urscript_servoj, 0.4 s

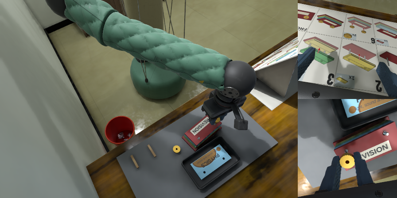R joints 47 32 -62 71 56 -80 -141, 871 -264 91, 0 0 -100, -10 -99 0, 24. L joints 47 35 -55 93 55 -97 45, 806 193 246, 0 0 -100, 0 100 0, 110. Torso joints 930. Base. Camera 1020 -542 654, -51 20 -84, 50 86 -10
servoj([0.8265, 0.5593, -1.0832, 1.2363, 0.9715, -1.4003, -2.4680]) # right
rq_move(200) # right
servoj([0.8174, 0.6049, -0.9610, 1.6238, 0.9684, -1.6951, 0.7884]) # left
rq_move(0) # left
set_torso([0.930])
set_base([0.000, 0.000, 0.0000])

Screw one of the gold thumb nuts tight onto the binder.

servoj([0.8270, 0.5484, -1.0852, 1.2114, 0.9677, -1.3882, -2.4781]) # right
rq_move(218) # right
servoj([0.8172, 0.6053, -0.9609, 1.6250, 0.9683, -1.6952, 0.7890]) # left
set_base([0.000, 0.000, 0.0002])
